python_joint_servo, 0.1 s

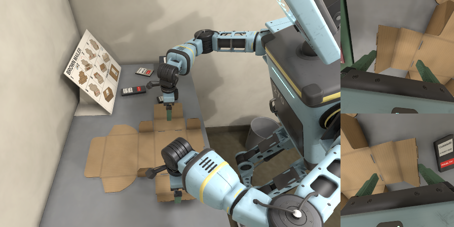R joints 102 35 -82 91 -100 88 56, 542 -175 69, 0 4 -100, -1 -100 -4, 110. L joints 111 39 -96 91 -92 80 53, 544 205 71, 0 -4 -100, 1 -100 4, 110. Torso joints 417. Base. Camera 591 559 801, -6 -69 -72, -100 8 0
right.servo_j([1.776, 0.610, -1.438, 1.589, -1.750, 1.536, 0.980])
right.gripper.move(0.110)
left.servo_j([1.943, 0.679, -1.673, 1.591, -1.604, 1.389, 0.923])
left.gripper.move(0.110)
torso.move(0.417)
base.move(0.000, 0.000, 0.000)

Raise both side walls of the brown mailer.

right.servo_j([1.788, 0.544, -1.424, 1.571, -1.734, 1.542, 1.019])
left.servo_j([1.950, 0.619, -1.652, 1.580, -1.584, 1.395, 0.963])
